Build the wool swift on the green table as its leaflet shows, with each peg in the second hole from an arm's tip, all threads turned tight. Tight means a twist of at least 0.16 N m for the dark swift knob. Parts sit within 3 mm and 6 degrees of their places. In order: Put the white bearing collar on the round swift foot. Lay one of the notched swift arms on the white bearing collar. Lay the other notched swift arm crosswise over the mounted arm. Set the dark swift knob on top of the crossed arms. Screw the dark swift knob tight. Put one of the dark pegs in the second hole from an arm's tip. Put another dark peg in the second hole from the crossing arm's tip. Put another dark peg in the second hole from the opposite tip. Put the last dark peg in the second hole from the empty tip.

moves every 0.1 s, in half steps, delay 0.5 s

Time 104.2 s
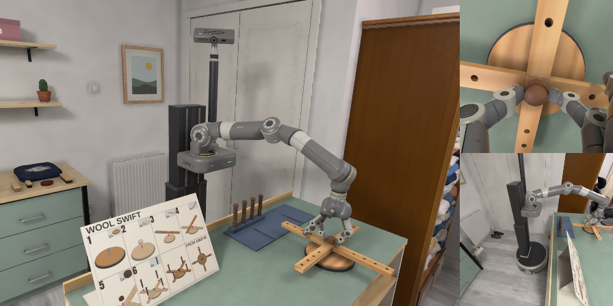C515 R609654518500600500428500569030t500471675i530599675m500525678r470595676e552560594

R498500501500396500500r500502499
R499498498500396500500i500508495m500502500r500510495
R499500498500396500500t500499500i500513491r500517490
R499500498500396500500i500514491r500516490e493496490
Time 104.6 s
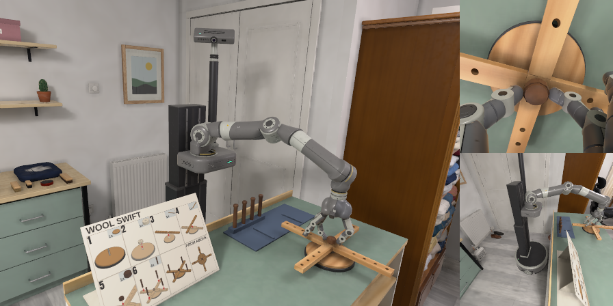C515 R610654518500600500408500538037t500468675i530599675m500528678r470595676e551558593

R502498499500396500500i500515489m500500501r500516489
R500500500500396500500i500512491r500512491
R499500498500396500500i500508493r500509493
R500500500500396500500r500505496
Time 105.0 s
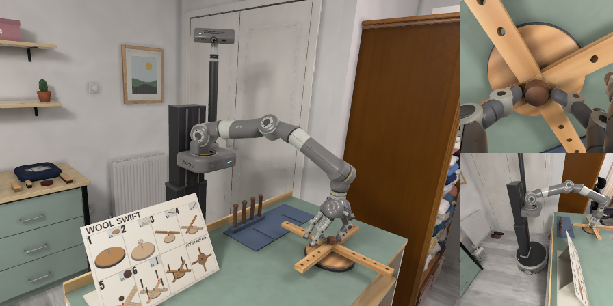C515 R609654517500600500408500460041t500467675i530604672m500532677r470601673e548555589

R500500500500396500500i500502498r500503497
R500498500500398500500
R500498500500402500500r500501499
R500500500501402502500
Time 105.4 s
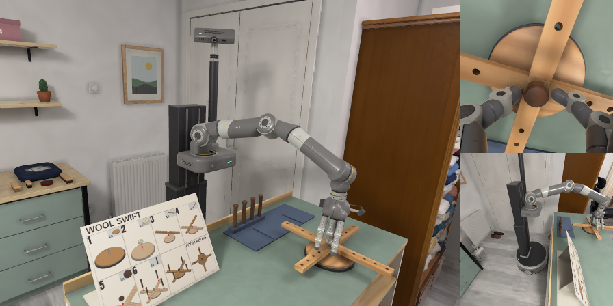C515 R610654517500600500467500406042t500466675i530621660m500532678r470620661e546554587

R500500500501400502500
R501500502500400500500
R500500500500402500500
R500500500500402500500
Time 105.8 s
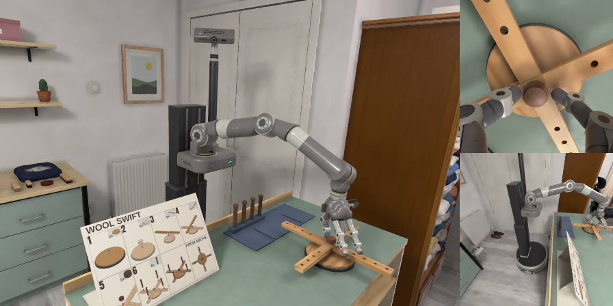C515 R610654517500600500546499411042t500466675i530624657m500532678r470624657e543552584

R501500502500402500500
R501500502500410500500t500504501m500495500
R500500500500432500500
R500500500500456500500t500504500m500494500
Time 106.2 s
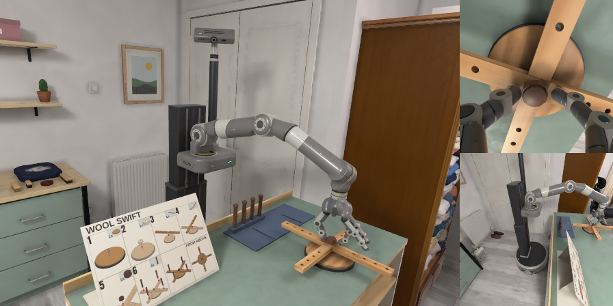C515 R610654517500600500595500469042t500466675i530624657m500532678r470625657e541552580

R500500500500480500500t500499500m500494500
R501498502t500502499m500498499
Rt500510497i500497503m500488496r500496503
R500500500t500518495i500493506m500478492r500493506
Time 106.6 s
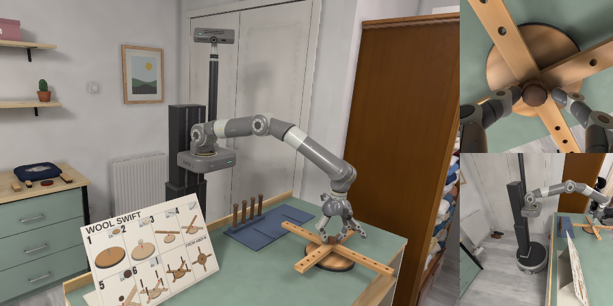C515 R610654518500600500592500539039t500467676i530624657m500530678r470625657e539551578

R500500500500508500500t500522493m500472489r500493506
R500498500500532500500i500492506r500492506
R502498499500558500500i500492506m500472488r500492506
R502498499500582500500i500492506r500492506
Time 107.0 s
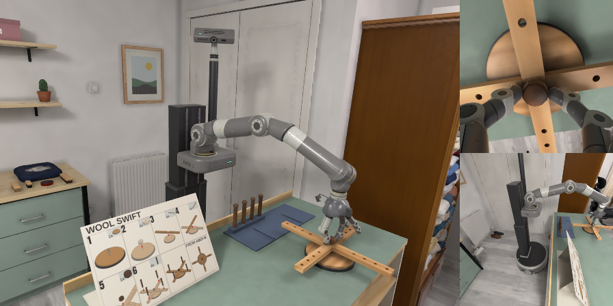C515 R610654518500600500585500552035t500468676i530624657m500526678r470625657e539551578

R502498499500596500500i500492505r500492505
R502498499500600500500i500492505m500472489r500492505
R502498499500600500500i500492505r500492505
R502498499500602500500i500492505r500492505
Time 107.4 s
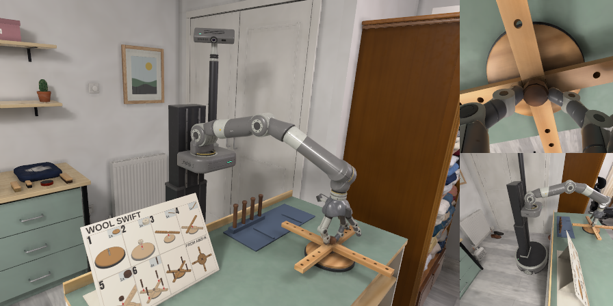C515 R610654517500600500593500536031t500470676i530616664m500525678r470616664e539552578

R502498499500602500500i500494503r500492504
R502498499499600498500
R502498499499600498500r500496502e514502519
R502498499500602500500i500497501r500496502
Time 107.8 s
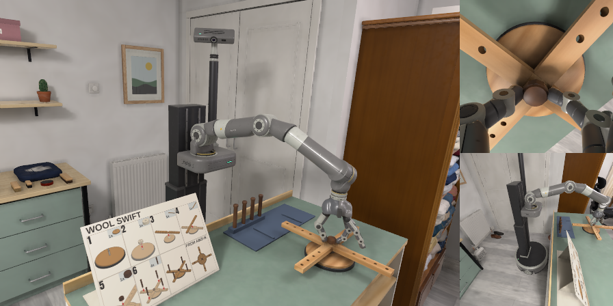C515 R610654517500600500593500464031t500470676i530606671m500525677r470606670e542553581

R502498499500598500500
R502498499500584500500i500496502r500498501
R502498499500572500500
R502498499498560501500
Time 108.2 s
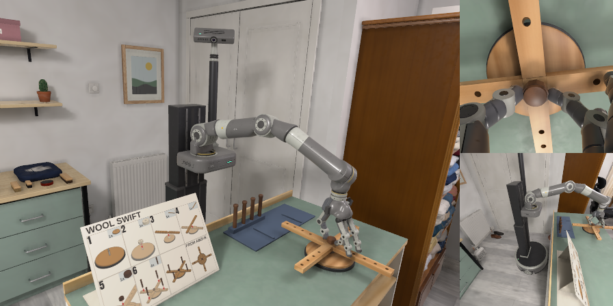C515 R609654517500600500540500408031t500470676i530599675m500525678r470598675e544553584

R502498499498554501500
R502498499500552500500
R502498499499550498500
R502498499499550498500
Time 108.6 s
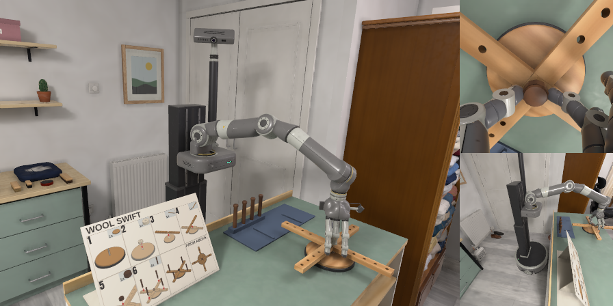C515 R609654517500600501471501404031t500470676i530596676m500525678r470595676e546555587

R500498500500552500500
R498498501500552500500
R498500501500552500500
R498500501500552500500t500513496i500499500m500480493r500499500
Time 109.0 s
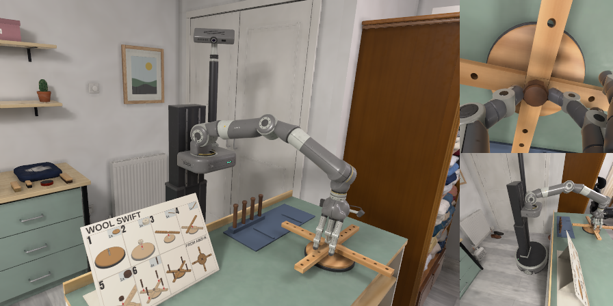C515 R609654517500600500433500425031t500470676i530595677m500525678r470595676e548555589

R500500500500550500500t500515495m500477491
R500500500500544500500t500517494m500474489
R500500500500534500500t500518493i500501500m500472488r500501500
R499500502500518500500t500518494
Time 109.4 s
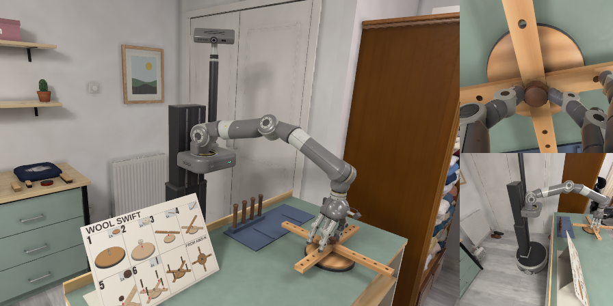C515 R609654517500600500410500457029t500472675i530595677m500524678r470595676e549556590

hold
R500500500
hold
hold
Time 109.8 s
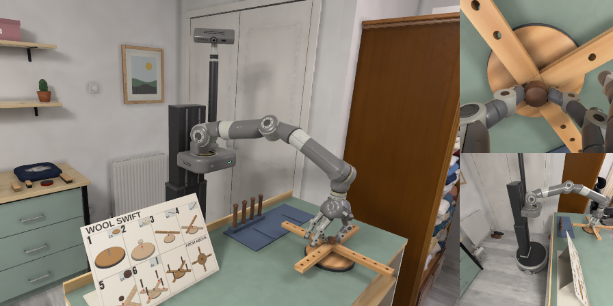C515 R609654517500600500400500491029t500472675i530594677m500525678r470594677e550557591

R500500500500516500500
R500500500500530500500
R500500500500536500500
R499500502502534499500
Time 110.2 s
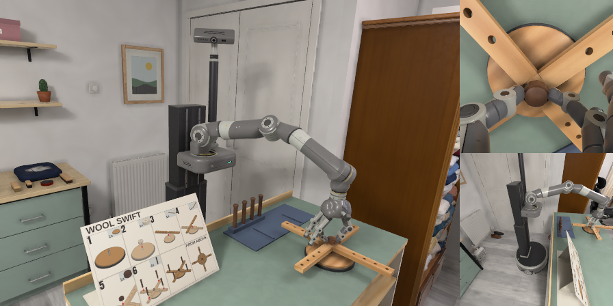C515 R609654517500600500400500495030t500472675i530595677m500525678r470595677e550557592

R500500506502520499500
hold
hold
R500498500500500500500
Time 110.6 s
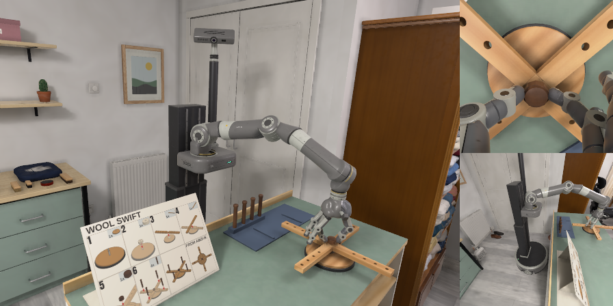C515 R609654517500600499401500512030t500472676i530595677m500525678r470595677e550558592

hold
hold
R501498504
R500500500
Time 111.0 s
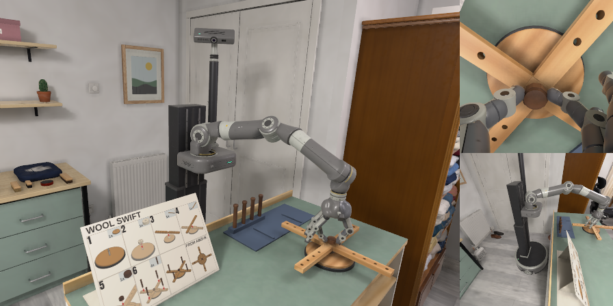C515 R609654516500600500402500520029t500472676i530595677m500524677r470595677e550558592

hold
hold
hold
Rm500474490
R501498504t500508497m500487496
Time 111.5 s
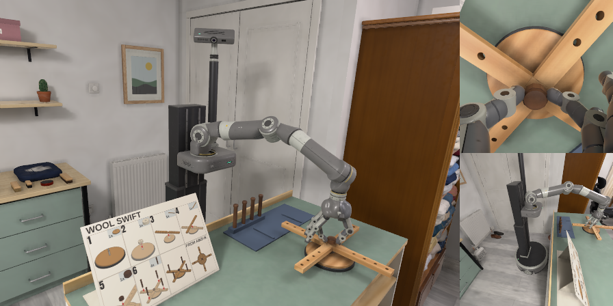C515 R609654516500600500402500520028t500472676i530595677m500524677r470595677e550558591

R503498510t500499500m500500501
Rt500498500m500501500
R503500510502502499500t500498500m500503500
Rt500497500m500503499
R501500502t500493500i500510495m500507500r500510495
Rt500492500i500517491m500509500r500517491
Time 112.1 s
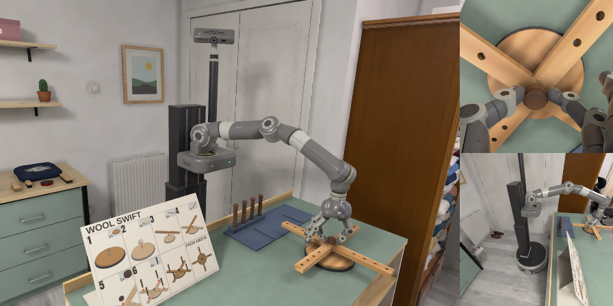C515 R609654516500600499402500520030t500471676i530595677m500525678r470595677e550558592

Rt500495500i500521487m500506500r500522486
Ri500518487m500503500r500519487
Ri500513489
Ri500509493r500508493
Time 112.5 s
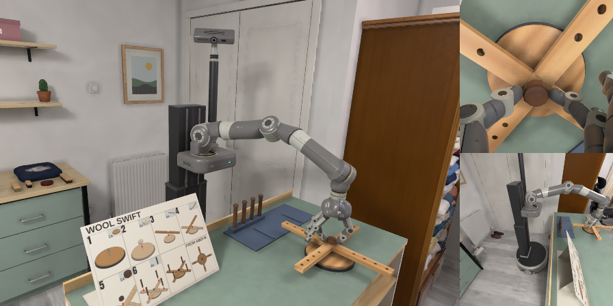C515 R609654518500600500402500521039t500467676i530596676m500529678r470596676e551558592

Ri500505496r500504496
R500498500500486500500i500503498
R500496500500462500500r500502498
R499496498500440500500
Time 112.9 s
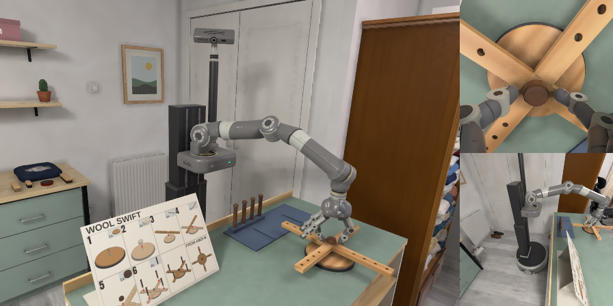C515 R609654518500600500402500521050t500462676i530619662m500535678r470620661e551558592

R499496498500422500500
R500498500500414500500
R500496500500412500500
R500496500500410500500
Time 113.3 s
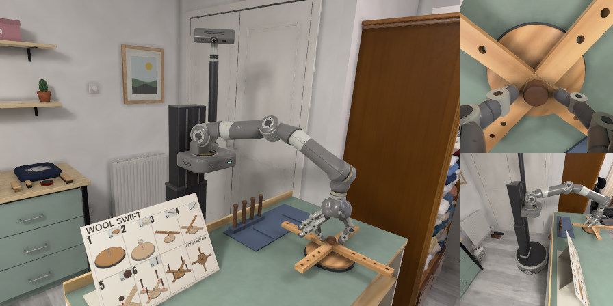C515 R609654518500600500400500507050t500462676i530625657m500535678r470624657e550557592

R500496500500410500500
R498498501500422500500
R498496501500438500500
R500490500500460500500
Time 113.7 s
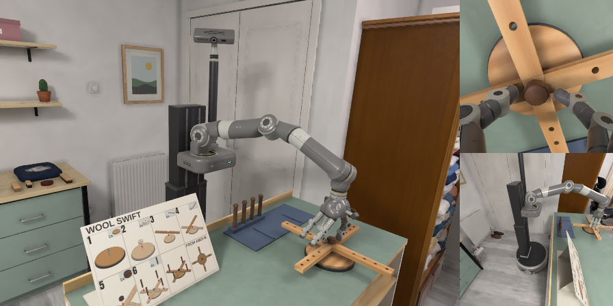C515 R609653517500600500416500445050t500462676i530624658m500535678r470624657e548555589

R500482500502484499500
R500472500
R498460501500502500500
R498458501
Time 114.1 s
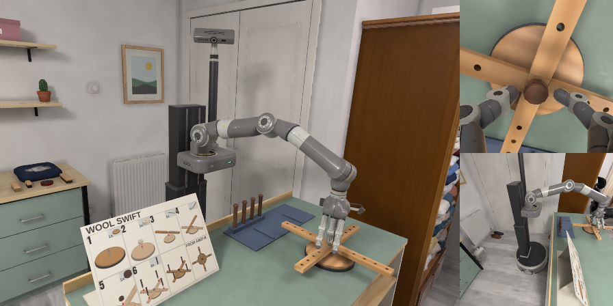C515 R609652518500600500463500407050t500462676i530624658m500535678r470624657e546553587

R501466502
R500482500
hold
hold
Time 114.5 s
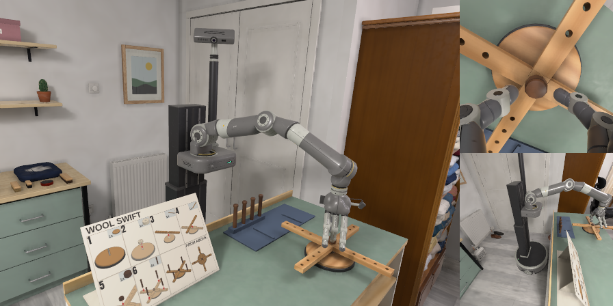C515 R609646517500600500470500405050t500462676i530624658m500535678r470624657e545549587

R498500501t500501500
R489496505t500505500m500496500
R478494511
R457492517499498496500t500505500m500496500
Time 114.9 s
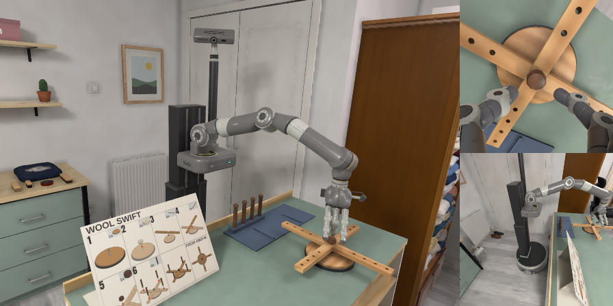C515 R609641518500600500469500405050t500462676i530624658m500535678r470624657e545547588

R440494524498496494500t500504500m500496500
R429492529497494490500t500505499m500494499r500499501
R423490529497492488500t500502500m500498500r500501500
R417488529496492487500t500505499i500499500m500494499r500499501
R409486531497490482500t500500501i500501499m500501501r500501500
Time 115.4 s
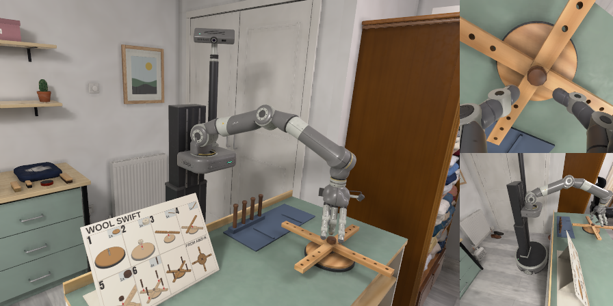C515 R606641519501600500469500405043t500466676i530624658m500532678r470624657e543538591

R401482533496488480500i500502498
R397478532496486478500i500505496
R397478532497486476500t500499500e396432501
R405482530499486475500i500502498e407448502
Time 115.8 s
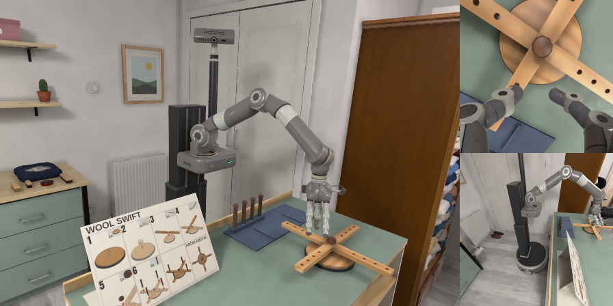C515 R590639525509600497475500403035t500470676i530624658m500528677r470625657e532518597

R410484528500486477500e412462499
R414486525500488479500
R415486523502488479500
R411488524503486476500
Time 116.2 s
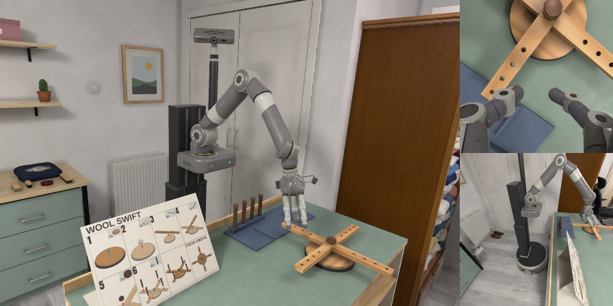C515 R568635532526596495484499401035t500470676i530624658m500528678r470624658e509500598

R403490526503486474500
R398492528503486474500
R396498530503486474500
R399508532505486476500
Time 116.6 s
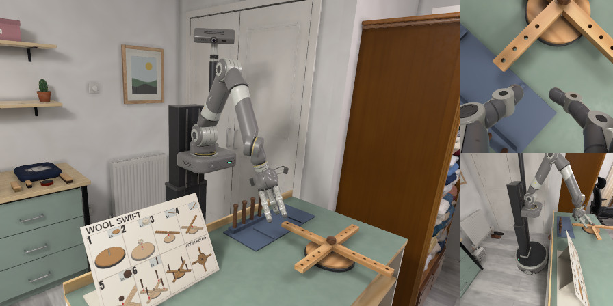C515 R549631539543590496494499400036t500469676i530625657m500528678r470624658e490492598

R399520532506486477500
R403532533505488482500
R416546533504492486500
R440556530504494491500
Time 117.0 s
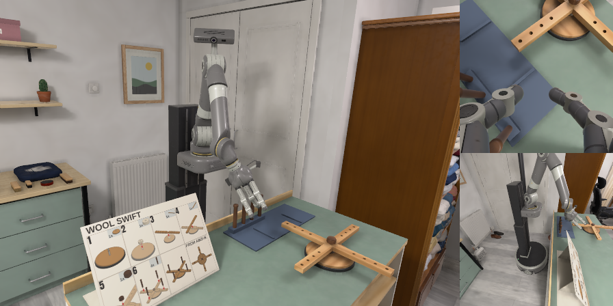C515 R527628545559580502505499400036t500469676i530625657m500529678r470624658e475490597

R469560522e463542446
R492554515e477536457
R507540508e493526469
R511526503
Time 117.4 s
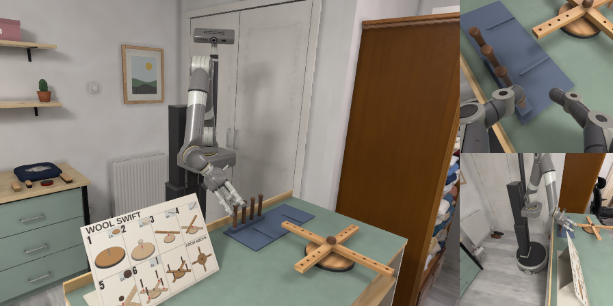C515 R505633553571570509514499401036t500469676i530625657m500529678r470624658e462496586

hold
hold
hold
R501500502
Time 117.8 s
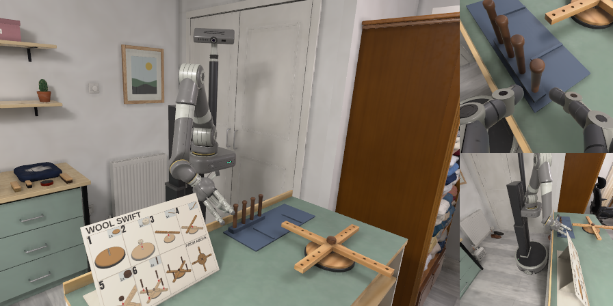C515 R500645557573568511515500401036t500469676i530625657m500529678r470624658e457504576

R504502501t500502499m500498499r500501499
R508508500t500507498i500497503m500490497r500499501
R515514500t500502499i500499500m500497499r500501499
R523520500t500507498i500496503m500489497r500499501
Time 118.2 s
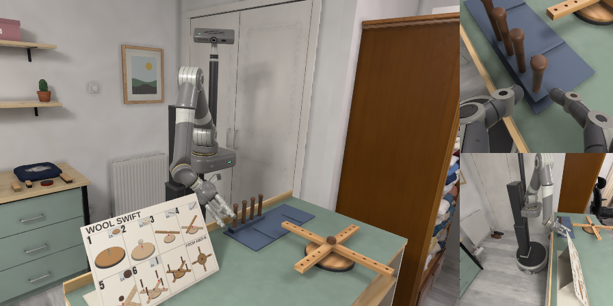C515 R501648557572568511516500401036t500469676i530625657m500529678r470624658e457505575

R525522501t500500501i500500499m500500501r500502498
R523520501t500505499i500501499m500493498r500499501
R521518502500500500500t500497501i500509492m500506502r500502498
R518516503r500503497
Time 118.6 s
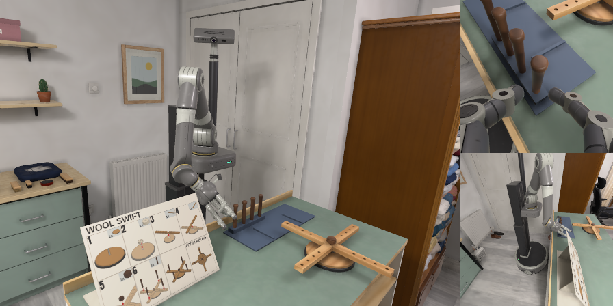C515 R502649557572568511516500401028t500472675i530624657m500524677r470623659e457506573

R511512503t500497501i500505496r500503497
Ri500503497m500503501r500503497
Ri500501499r500504497
hold
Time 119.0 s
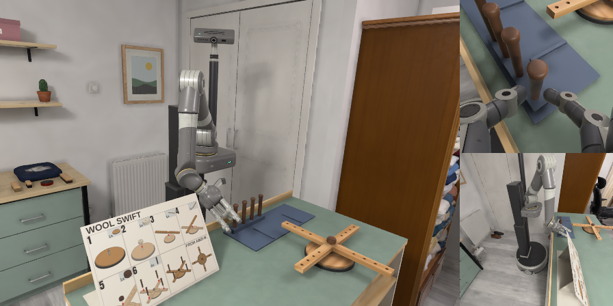C515 R507653558572568511516500401022t500475675i530618663m500520676r470622659e459509570

Rr500502498
Rt500504500m500496500
hold
Rt500504500m500495500
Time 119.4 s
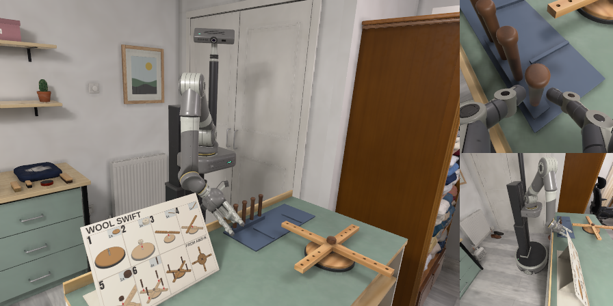C515 R510656558572568511516500401029t500473675i530624658m500525678r470622659e460511568

R502500499t500504500m500495500
Rt500504500m500496500
R500500500t500504500m500495500
Rt500504500m500495500
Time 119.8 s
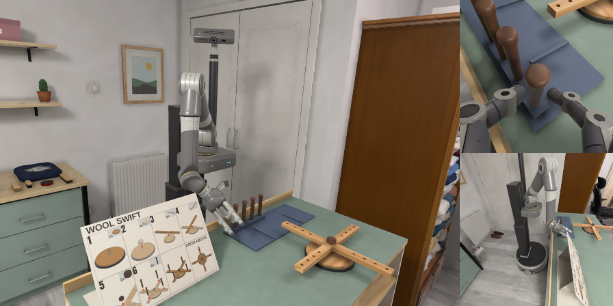C515 R510656558572568511516500401026t500474676i530625657m500524678r470625657e460511568

Rt500502499i500499501m500495498r500499501
Rt500507497i500495504m500488495r500494505
Rt500512495i500493506m500481491r500493506
R500496500i500493506r500492506
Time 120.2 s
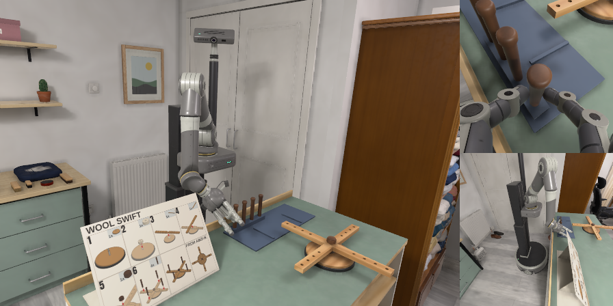C515 R510656558572568511516500401016t500479676i530625657m500518678r470625657e460511568

R500482500t500513495i500492506m500481492r500492506
R500472500i500492506r500492506
R502468499i500492506r500492505
R507470494i500492505r500492505
R518474484i500492505r500492505
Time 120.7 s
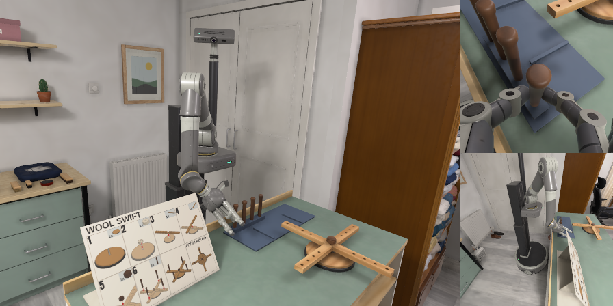C515 R510656558572568511516500401013t500479675i530620661m500516677r470619662e460511568

R533478470i500493504r500492505
R548480450500504500500i500493504r500492505
R561484438500510500500
R569486430500516500500i500495502r500496502
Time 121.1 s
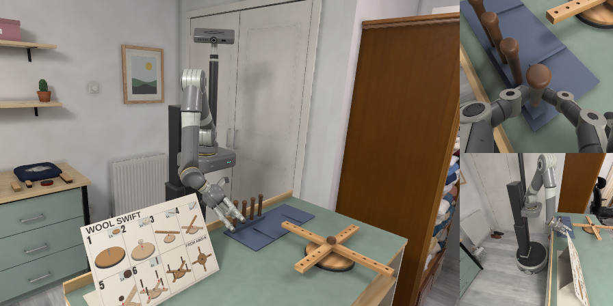C515 R510649558572568511515500401013t500480675i530611668m500516677r470609668e461506574

R572488427500522500500
R572490425499524498500i500497501
R572492425498524499500i500496502r500498500
R573492422498524501500
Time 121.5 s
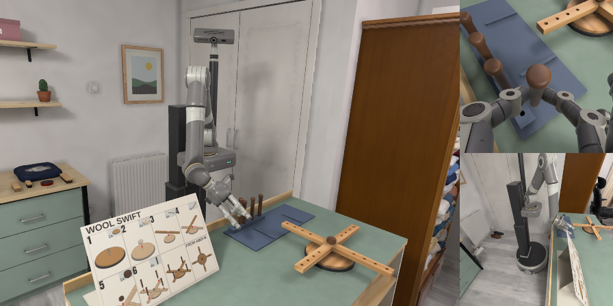C515 R519645549572568510513500401013t500480675i530602673m500516677r470600674e467504575

R574492424498520501500r500498501
R571492423498514499500
R571492421498510499500
R571492421
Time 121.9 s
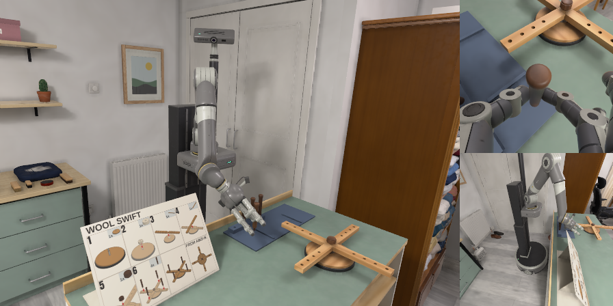C515 R535642532573568499498501400013t500480675i530598675m500516677r470597676e475506573

R571490421
R569488421
R564488427
R555488438
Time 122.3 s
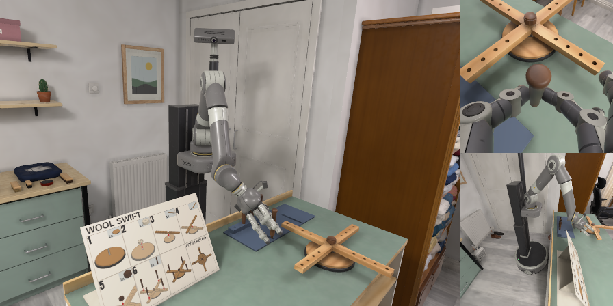C515 R551641515573568490486501401013t500480675i530595676m500516677r470595676e484511570

R544492452
R528498467
R515506481
R505514490
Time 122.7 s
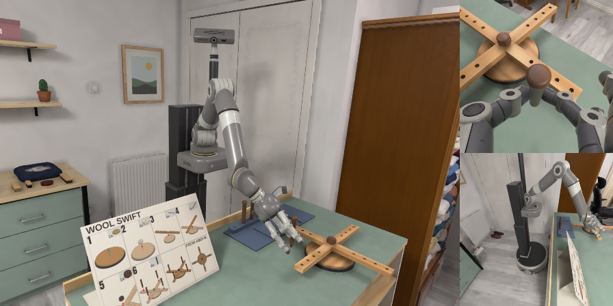C515 R567638497573568490485501401013t500480675i530595677m500516677r470595677e493519566

R501516498
R500510500
R498502501
R498500501
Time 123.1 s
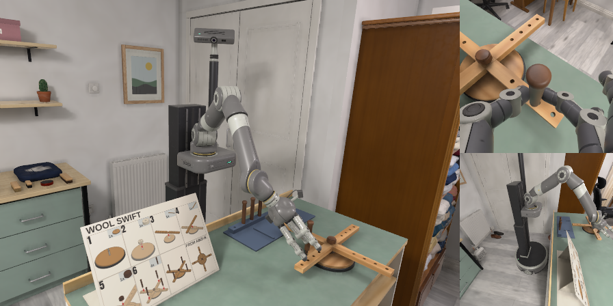C515 R576637488572568489485501401013t500480675i530595677m500516677r470595677e498524563

hold
R500502500
R501506498
R501508496
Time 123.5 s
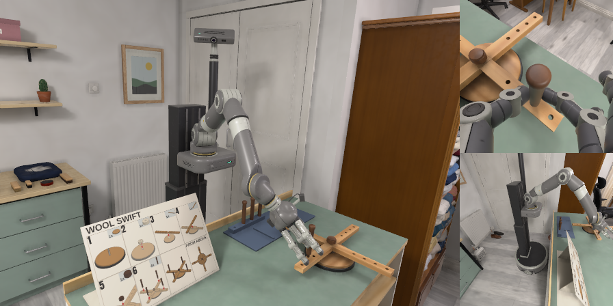C515 R576640487573568489484500401013t500480675i530595677m500516677r470595677e498526562

R501510498
R500510500
R500510500
R500510500
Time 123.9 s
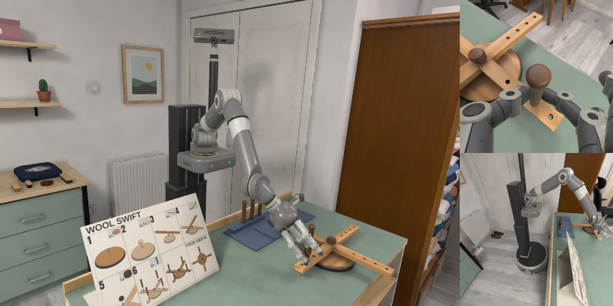C515 R576640487573568488484500401013t500480675i530595677m500516677r470595677e498526562

R500512500
R500510500
R500510500
R498510501t500513495m500482493
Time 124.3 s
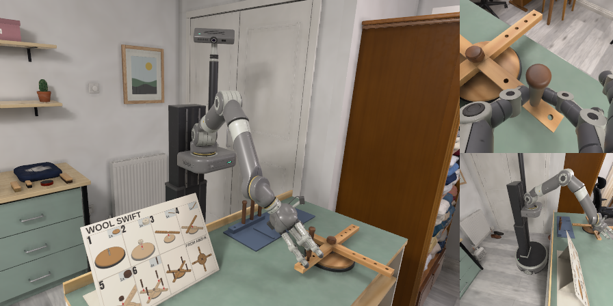C515 R576643487573568488484500401013t500480675i530595677m500516677r470595677e498528561

R498512501
R500510500
hold
hold
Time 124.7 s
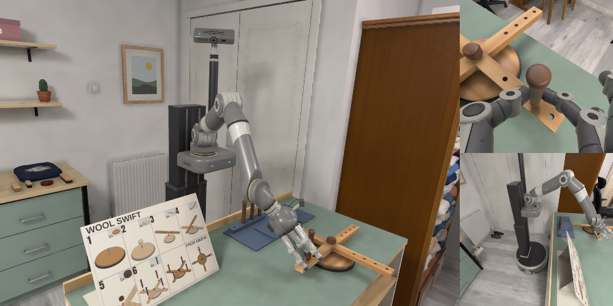C515 R577645487573568488484500401013t500480675i530595677m500516677r470595677e498530560

hold
Rt500508497m500489496
R500502500t500501500m500498500
Rt500499500m500501500
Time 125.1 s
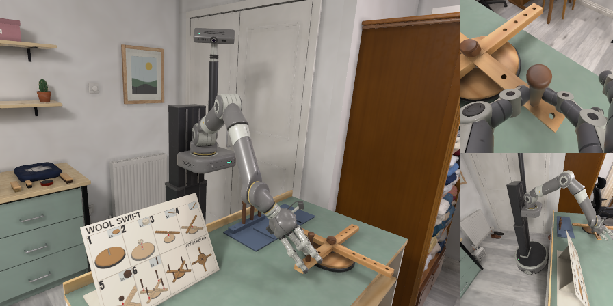C515 R576647487573568488484500401013t500480675i530595677m500516677r470595677e498531559

Rt500497500m500502500
Rt500496499m500503499
Rt500493500i500506497m500507500r500505497
Rt500493500i500517491m500508500r500517491
Ri500520488r500519489
